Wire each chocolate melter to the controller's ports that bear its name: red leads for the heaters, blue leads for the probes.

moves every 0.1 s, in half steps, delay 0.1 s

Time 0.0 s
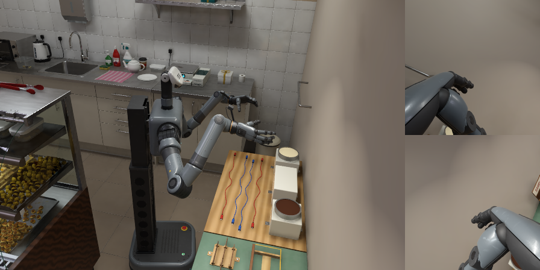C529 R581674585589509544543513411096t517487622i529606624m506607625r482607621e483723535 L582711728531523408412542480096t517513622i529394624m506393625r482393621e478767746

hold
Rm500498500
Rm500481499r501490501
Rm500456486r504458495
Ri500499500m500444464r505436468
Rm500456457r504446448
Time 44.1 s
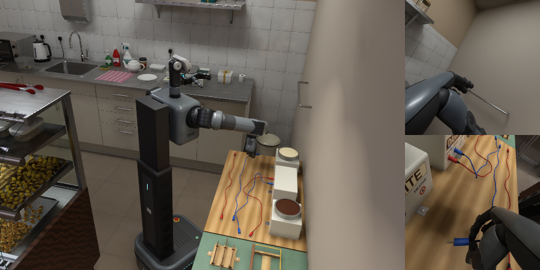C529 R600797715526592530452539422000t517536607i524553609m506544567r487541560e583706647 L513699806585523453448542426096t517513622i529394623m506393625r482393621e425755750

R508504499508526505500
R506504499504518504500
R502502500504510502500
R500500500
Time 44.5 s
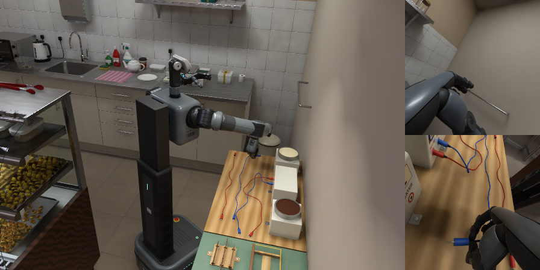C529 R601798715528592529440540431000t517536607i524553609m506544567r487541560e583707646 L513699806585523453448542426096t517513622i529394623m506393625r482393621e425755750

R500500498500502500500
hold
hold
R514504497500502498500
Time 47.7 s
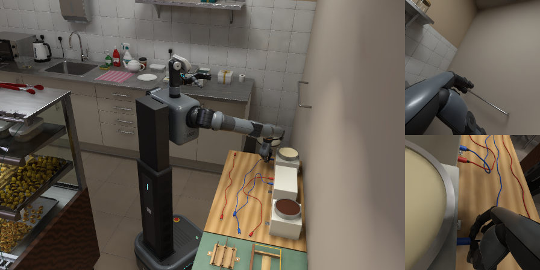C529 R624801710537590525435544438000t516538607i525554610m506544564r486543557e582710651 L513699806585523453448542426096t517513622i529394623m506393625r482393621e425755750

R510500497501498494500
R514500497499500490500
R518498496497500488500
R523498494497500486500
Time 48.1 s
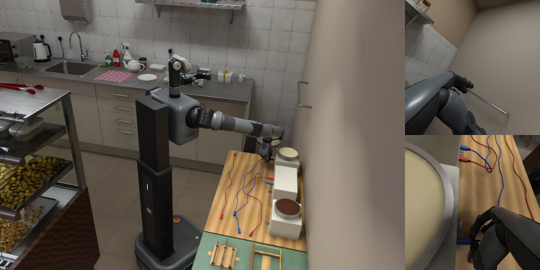C529 R625801710542588524438547437000t515539606i525554610m506544564r486543557e582710651 L513699806585523453448542426096t517513622i529394623m506393625r482393621e425755750

R525500492497500486500
R527500492497500488500
R527500490
hold
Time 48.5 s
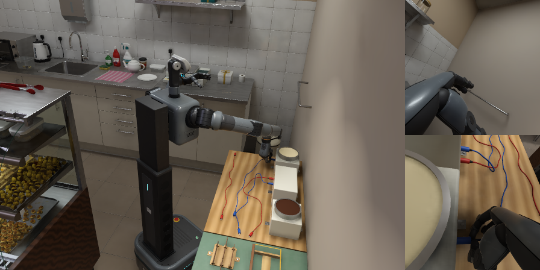C529 R627801710548585523441550436000t516539606i525555610m506544564r486543557e582709651 L513699806585522453448542426096t517513622i529394623m506393625r482393621e424755750

hold
L506500499
hold
R512500495
R506500497
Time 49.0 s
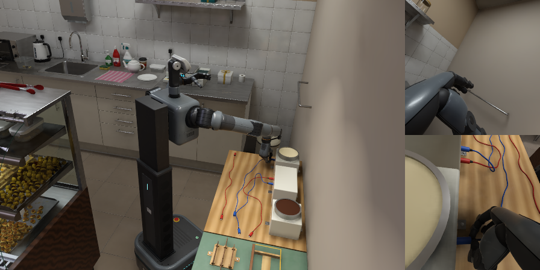C529 R627801710548585523441550436000t515539606i525555610m506544564r486543557e582709651 L513699806585522453448542426096t517513622i529394623m506393625r482393621e425755750

R498500498498498498500
R494500499 L500500500
R494500501
Rt502504499i499493496m500501499r500500499
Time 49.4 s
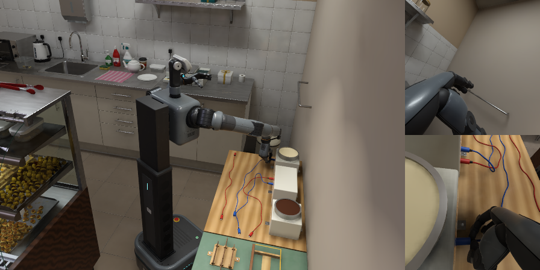C529 R626802709549584522442551436000t516538607i525554610m506544564r486543557e582708650 L514699806585523453448542426096t517513622i529394623m506393625r482393621e425755750

Rt502502500i500495497
Rt502503499i500494496m500500501r500500501
Rt502504499m500500501r500500501
Rt501503499i500495497
R502498500t501498500i500502498m500499504r500499503
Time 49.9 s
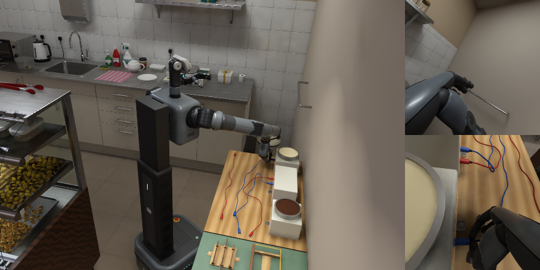C529 R626802709549584522442550436000t517537607i524554610m506545564r486543557e582708650 L513699806585523453448542426096t517513622i529394623m506393625r482393621e425755750

Rt500491502i501510499m500500506r500497507
Rt500489501i501512499m500498508r500499507
Rt500490501i501511500m500500507r500500506
R500494498t500495499m500500505r500500504
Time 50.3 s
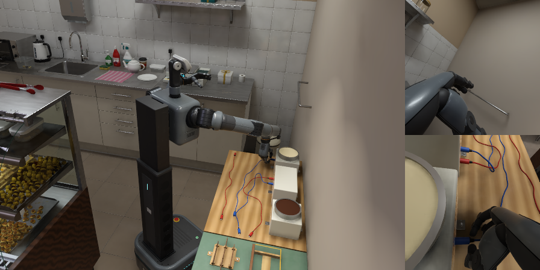C529 R626801710549584523443550436008t517529608i525563609m506544571r487540564e582708650 L513699806585523453448542426096t517513622i529394623m506393625r482393621e424755750

R494484499i500502500
R484470503
R471462506498492500500
R459462508494480497500
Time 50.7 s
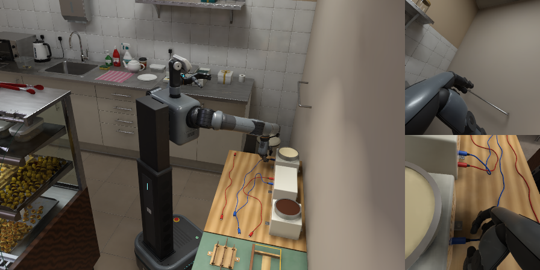C529 R622796710548584523444550434013t517526607i526567609m506544575r487540567e584704647 L513699806585523453448542426096t517513622i529394623m506393625r482393621e424755750

R451468510488468497500 L500500500
R449476512486458497500
R449486512484456499500
R451492510484456499500
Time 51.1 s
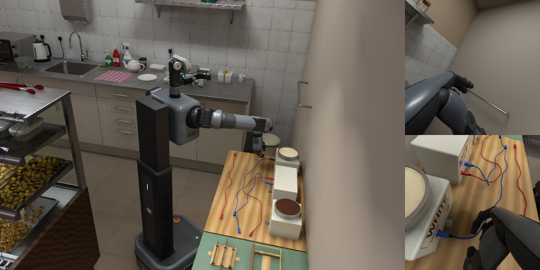C529 R611790713543586529468544416013t517526607i526567609m506544575r487540567e585699647 L513699806585523453448542426096t517513622i529394623m506393625r482393621e425755750

R455496510484454497500
R457498508484454497500
R455498510484454497500
R455500510484454497500
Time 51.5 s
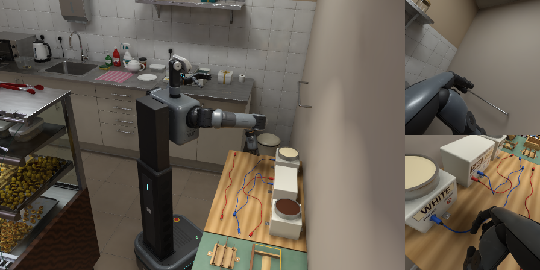C529 R602789714535588532496536407013t517526607i526567609m506544575r487540567e585698649 L513699806585523453448542426096t517513622i529394623m506393625r482393621e425755750

R455504510484454497500
R455506510486454497500
R453510510486454497500e496490526
R453512512484454497500
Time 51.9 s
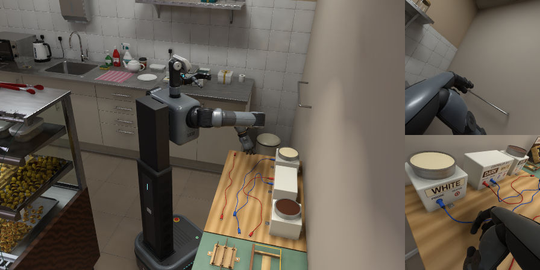C529 R592791717525591533531525408013t517526607i526567609m506544575r487540567e584696652 L513699806585523453448542426096t517513622i529394623m506393625r482393621e425755750

R451514512484454497500
R449518514484454497500
R449524514484456497500
R451528514486456497500
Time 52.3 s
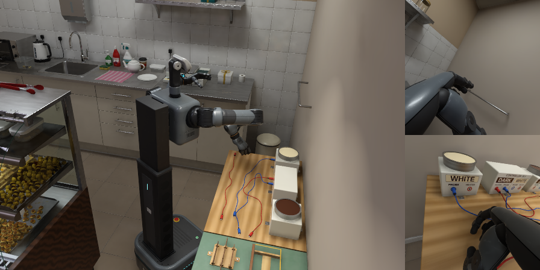C529 R579795720516594529565512425013t517526607i526567609m506544575r487540567e582696661 L513699806585523453448542426096t517513622i529394623m506393625r482393621e425755750

R453528514486458497500
R459524510488464497500
R467520507490472499500
R477514506494480499500
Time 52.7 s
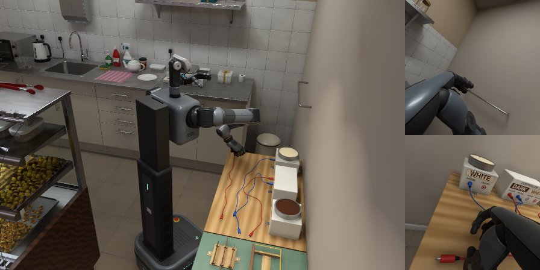C529 R570800722510596525582506444013t517526607i526567609m506544575r487540567e580698666 L513699806585523453448542426096t517513622i529394623m506393625r482393621e424755750

R486508503496488500500
hold
R498500500500498500500
hold
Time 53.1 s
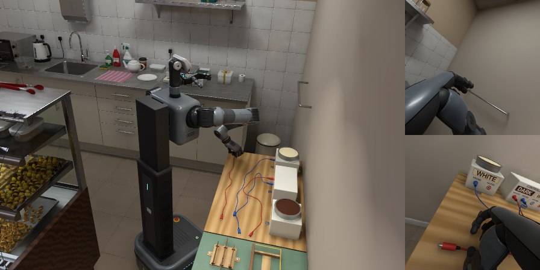C529 R568802722509597523587504450013t517526607i526567609m506544575r487540567e579698669 L513699806585523453448542426096t517513622i529394623m506393625r482393621e424755750

R500500500
R502504502
R501510508500502500500
R501518514t500505500i499495500
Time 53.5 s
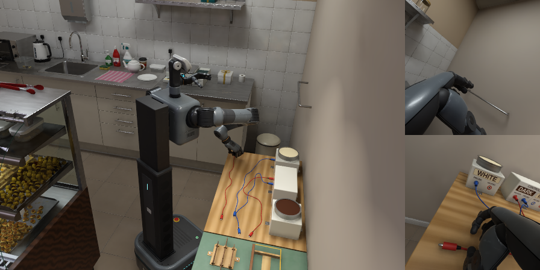C529 R568803723509597523587504450013t517526607i526567609m506544575r487540567e578699669 L513699806585523453448542426096t517513622i529394623m506393625r482393621e424755750

R501526516
R501530512i499495500
R501528508i499495500
R500522504
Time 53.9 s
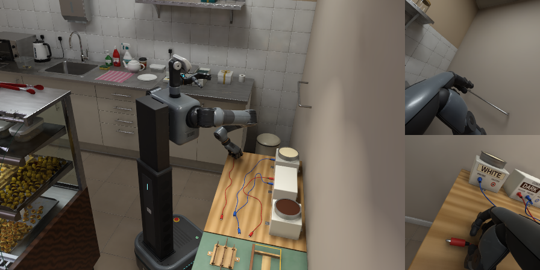C529 R568809726509597523586504450006t517531608i525561609m506544575r487540567e576704672 L513699806585523453448542426096t517513622i529394623m506393625r482393621e424755750

R502514502t500501500
R500510500t500502501
R500510502t500502501
R502510504500502502500t500499501i500499500
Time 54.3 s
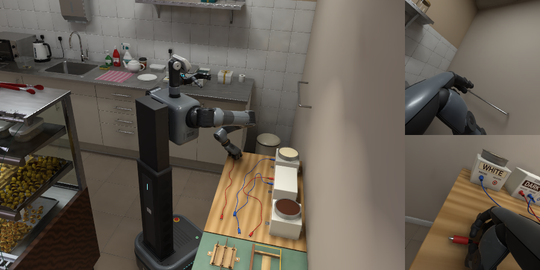C529 R568810726509597523586504450003t517532607i525559609m506544575r487540567e575705673 L513699806585523453448542426096t517513622i529394623m506393625r482393621e424755750

R503510506t501501500i500497499m500500499r500500498
R503508506t501503499i499494498m500500497r500500497
Rt501504499
Ri500495499m500500497r500500497
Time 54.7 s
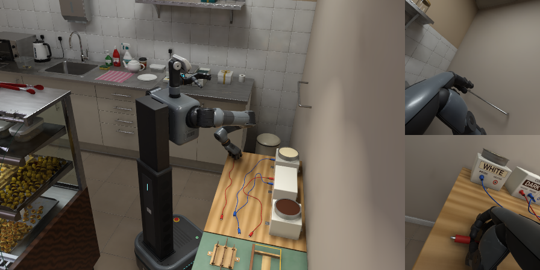C529 R568810727509597523586505449000t517534605i525554607m506544573r487540565e575705673 L513699806585523453448542426096t517513622i529394623m506393625r482393621e425755750

Rt501503500m500500497r500500497
Rt501503500i500497499m500500497
Rt501504500i500497499m500500497r500500497
Ri500496499m500500497r500500497
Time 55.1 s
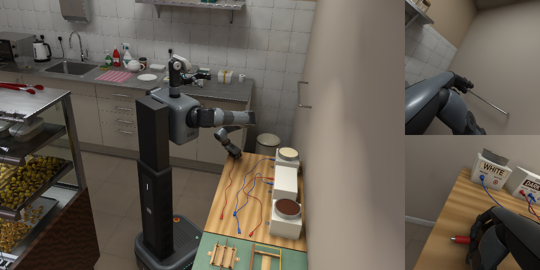C529 R568810727509597523586505449000t517535605i525553607m506544569r487540561e575705673 L513699806585523453448542426096t517513622i529394623m506393625r482393621e425755750

R502502500m500500497
R502494498500502500500m500500497r500501497
R504482496502506500500
R509468491504514502500i500497499m500500497
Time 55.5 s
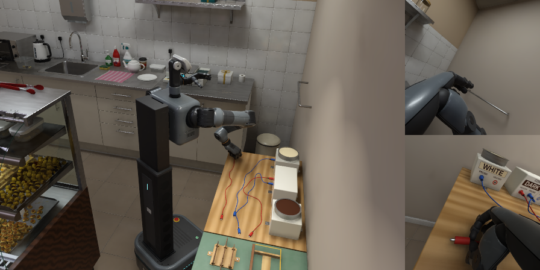C529 R568809727509597523585505448000t517536606i524553608m506544566r487541558e575705673 L513699806585523453448542426096t517513622i529394623m506393625r482393621e424755750

R514462483506524505500t500502500i500498500m500500499r500501500
R518466479509534507500m500500501r500501501
R522474476509542509500r500500502
R526480474509546509500t501503499i500497498m500500502
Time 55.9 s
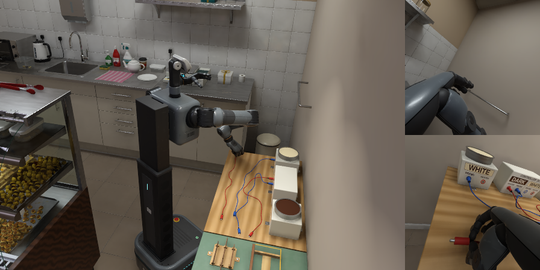C529 R572802724510596526572511432000t517535607i524553609m506544565r487542558e579701668 L513699806585523453448542426096t517513622i529394623m506393625r482393621e424755750

R526484474511546509500
R525486472511546509500
R525488472511546509500
R527490470511548509500
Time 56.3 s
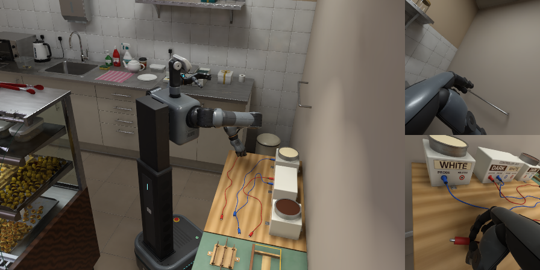C529 R578798717514594530539523411000t517535607i524553609m506544566r487541559e582700657 L513699806585523453448542426096t517513622i529394623m506393625r482393621e425755750

R529492472511546511500
R529494472511546511500
R529496470509546509500m500500501r500500501
R529496470509546509500t501504499i500496498
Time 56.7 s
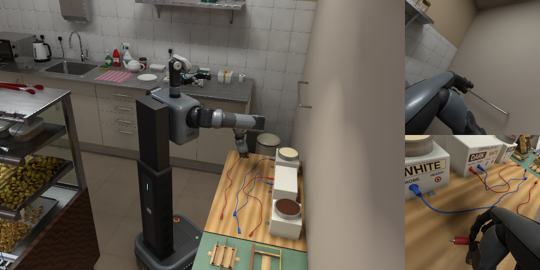C529 R585797711519593531503531405000t517535607i524553609m506544566r487541559e584701648 L513699806585523453448542426096t517513622i529394623m506393625r482393621e425755750

R529498470511546509500t501503499i500497499
R531502469511546509500
R533502469511546509500
R533504469511546509500
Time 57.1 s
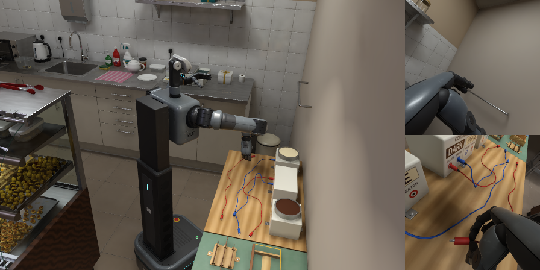C529 R591797705523592531472537412000t517536607i524553609m506544567r487541560e585701641 L513699806585523453448542426096t517513622i529394623m506393625r482393621e425755750

R529506472511542507500
R524504476509536507500
R520502480505528507500
R515502487506520505500
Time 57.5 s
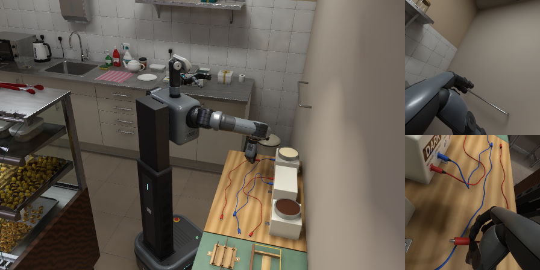C529 R597797699527591530443540429000t517536607i524553609m506544567r487541560e584702632 L513699806585523453448542426096t517513622i529394623m506393625r482393621e425755750

R509502493504512502500
R502502496
hold
hold
R514502495500500498500
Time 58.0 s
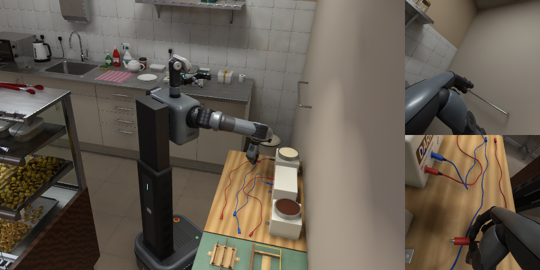C529 R599798698528591530438541433000t517536607i524553609m506544567r487541560e584702630 L513699806585523453448542426096t517513622i529394623m506393625r482393621e425755750

R529508490
R539510487498502500500
R545512488
R543510490
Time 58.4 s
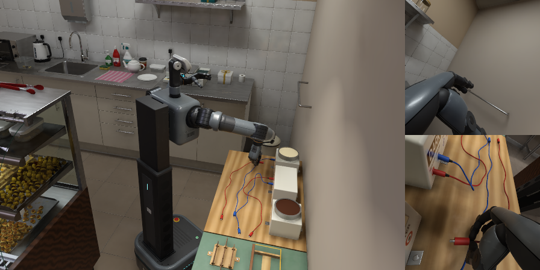C529 R604799696529591529438541433000t517536607i524553609m506544567r487541560e584703631 L513699806585523453448542426096t517513622i529394623m506393625r482393621e424755750

R537506489
R531502491
R521500494500500498500
R510500497
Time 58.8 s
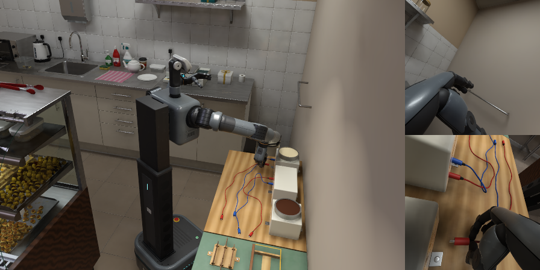C529 R613801694529591529438541433000t517536607i524553609m506544567r487541560e584704632 L513699806585523453448542426096t517513622i529394623m506393625r482393621e424755750

hold
hold
hold
R510500499500502500500
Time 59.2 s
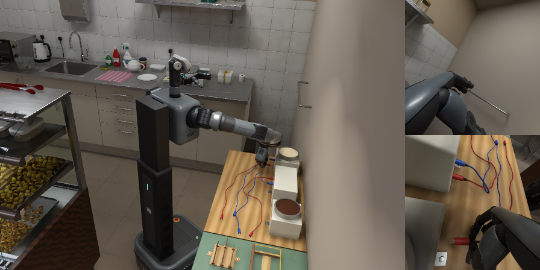C529 R614801694529591529438541433000t517536607i524553609m506544567r487541560e584704632 L513699806585523453448542426096t517513622i529394623m506393625r482393621e424755750

R518502496500504500500
R516502495500504500500
R512500495
R510500497
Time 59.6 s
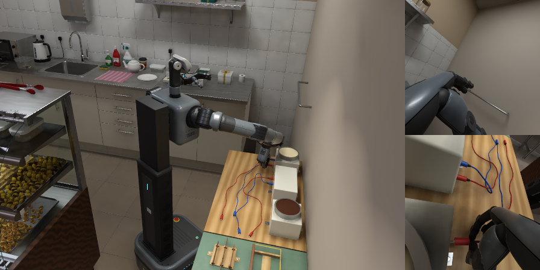C529 R617801693530591528437541434000t517536607i524553609m506544567r487541560e584705632 L513699806585523453448542426096t517513622i529394623m506393625r482393621e424755750

R510500499
R510500499
R510498499500502500500
R512498497
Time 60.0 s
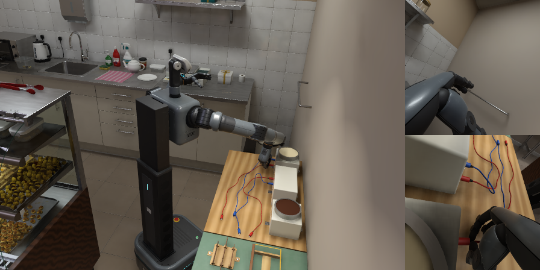C529 R619801693530591528436541434000t517536607i524553609m506544567r487541560e584705633 L513699806585523453448542426096t517513622i529394623m506393625r482393621e424755750

R514500497500502500500t501504499i500496498r500500499
R512500497i499495497m500500499
Rt502504499m500500498r500501498
Rt502505498i499493496m500500497r500501498
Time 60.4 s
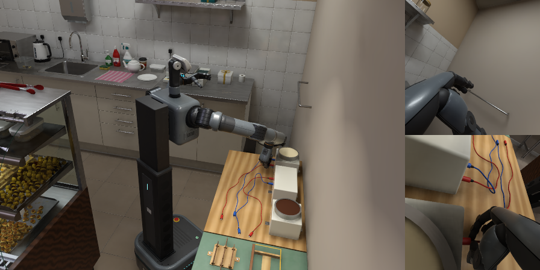C529 R620801693530591528436541435000t516537607i524553610m506544566r487542559e584705634 L513699806585523453448542426096t517513622i529394623m506393625r482393621e424755750

Rr500501498
R508500495500500498500t502505498m500501498
R512500497499500492500i499492495
R514502497497500486500r500500499
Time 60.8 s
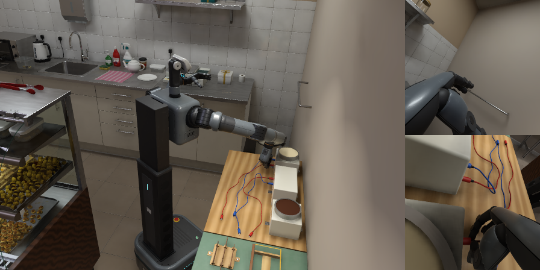C529 R621801692531591527436541435000t516538606i524554610m506545564r486543557e584705633 L513699806585523453448542426096t517513622i529394623m506393625r482393621e424755750

R516500497496500482500
R518500498496500480500
R518500498498500482500
R520500496497500484500
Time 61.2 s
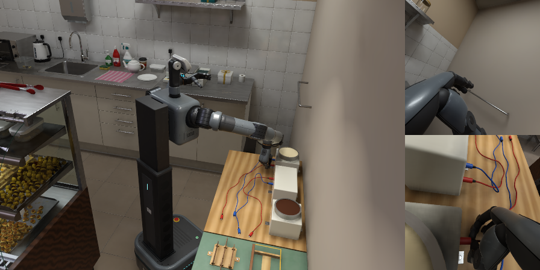C529 R622802692543587525443548434000t515538606i525554610m506545564r486542556e584704634 L513699806585522453448542426096t517513622i529394623m506393625r482393621e424755750

hold
hold
hold
R512500497500500496500
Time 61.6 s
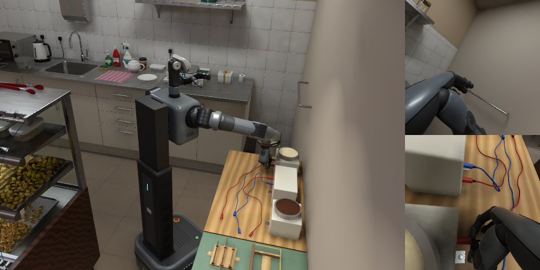C529 R622801692546585524444549433000t515538606i525555610m506545564r486542556e584703634 L513699806585522453448542426096t517513622i529394623m506393625r482393621e424755750

R506500497
R498500498498498498500
R494500499
R494500499
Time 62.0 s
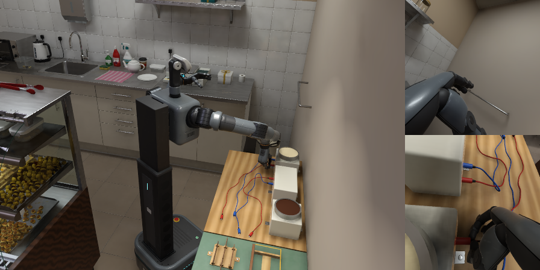C529 R622802692548584524445550433000t516537607i524554610m506545564r486542556e584703633 L514699806585523453448542426096t517513622i529394623m506393625r482393621e425755750

Rt502503499i500494496
Rt502502500i500495497m500499501r500500501
Rm500499502r500500502
hold
Rt501503499m500500502r500499502 Lm500507500r500502500
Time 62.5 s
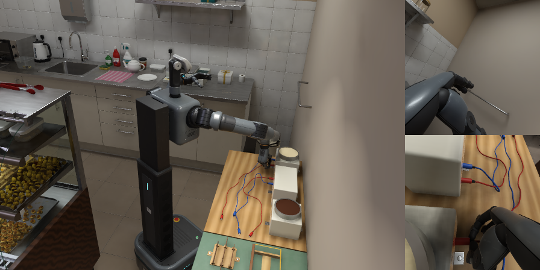C529 R621802692548585524446550432000t517536607i524553610m506544565r487542558e584703633 L513699806585523453448542426096t517513622i529394623m506393625r482393621e425755750

Rm500500502 Lm500533495r502520501
Lm500556474r504551488
Li500501500m500553458r505563459
Lm500531460r503546449
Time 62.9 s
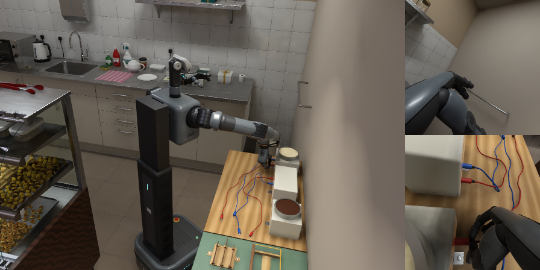C529 R621802692548585524446550432000t517536608i524553610m506544567r487542559e584703633 L513699806585523453448542426080t517513622i529394624m506437611r485428618e425755750

Lm500510476
Lm500503491
Lm500501494r500501494
Rm500500501r500500501 Lt500498501i499508502m500500496r500499496
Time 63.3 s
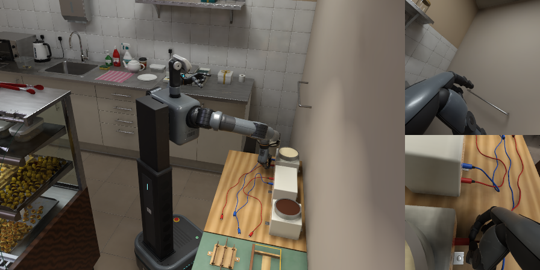C529 R621802692548585524446550432000t517536608i524553610m506544567r487542559e584703633 L513699806585523453448542426071t517513622i529395624m506457579r487461571e424755750

Rt500500499i500500498m500500502r500500503 Lt500492502i499513502
R502498500t500494502i501507499m500499505r500499505 Lt500489502i499516499r500499498
Rt500490501i501512499m500499507r500499506 Lt500489501i499511496
Rt500490502i501512500m500500506r500499505 Lt500489498i499510490
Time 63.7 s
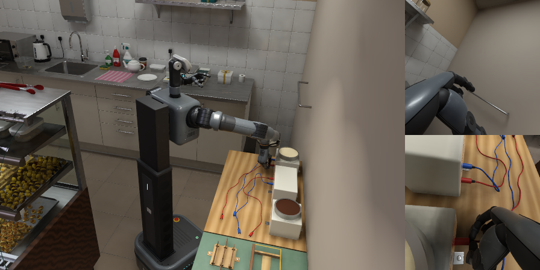C529 R621801692548585524446550432000t517534608i525557609m506544570r487541563e584703633 L513699806585523453448542426054t517504624i527410625m506456575r487460567e424755750

R500496500t500494500 Lt500490493i499511486
R498490500t500498499 Lt500489487i499511488
R488476503 Lt500489486i499510493
R478462504 Lt500489490i499509498
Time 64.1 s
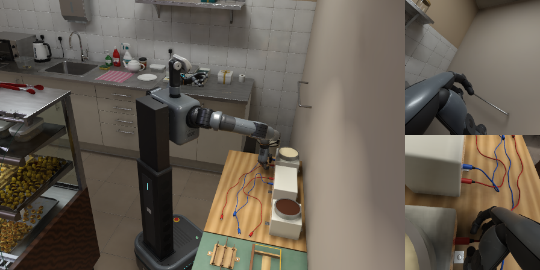C529 R621800692548585524446550432013t517526608i526567609m506544575r487540567e584701632 L513699806585523453448542426033t517490615i527424610m506456575r487460567e424755750

R467446507 Lt500489495i499505500
R459432510502500498500 Lt500490498i499505500
R451414512504498496500 Lt500496499
R453404514507498495500
